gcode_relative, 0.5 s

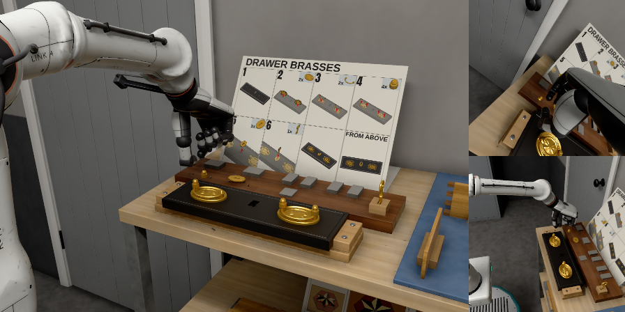R 628 101 79, -1 -1 -100, 100 9 -1, 8, tips 24 45 155, 25 88 156, 9 62 105, -14 57 94, -30 55 85. Base. Camera -158 -458 471, 80 47 -37, 50 -87 -3

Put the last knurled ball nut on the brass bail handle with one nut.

G91 G1 X37.7 Y21.1 Z-2.0 A0.2 B0.0 C18.9 S8.3
